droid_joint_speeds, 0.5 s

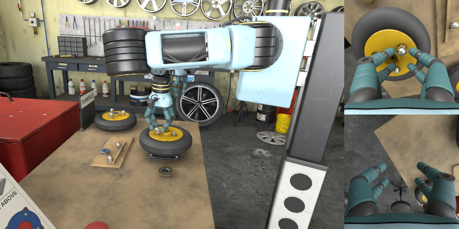R joints 103 47 -108 110 -85 78 153, 445 -166 171, 0 0 -100, 3 100 0, 58, tips 18 -37 131, 19 37 131, -19 37 131, -19 -37 131. L joints 85 44 -101 121 -101 80 86, 373 117 106, 0 0 -100, 99 12 0, 25, tips 19 21 131, 19 -21 131, -19 -20 131, -19 21 131. Torso joints 723. Base. Camera -8 779 426, 42 -84 -34, -89 -46 5

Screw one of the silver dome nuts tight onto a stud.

[0.00, 0.00, 0.00, 0.00, 0.00, 0.00, 0.00, 0.48, 0.000, 0.000, 0.000, 0.000, 0.000, 0.000, 0.000, 0.000, 0.000, 0.000, 0.000, 0.000, -0.09, 0.07, 0.11, -0.06, -0.02, 0.05, 1.81, 0.77, 0.000, 0.000, 0.000, 0.000, 0.000, 0.000, 0.000, 0.000, 0.000, 0.000, 0.000, 0.000, 0.000, 0.000, 0.000, 0.000]
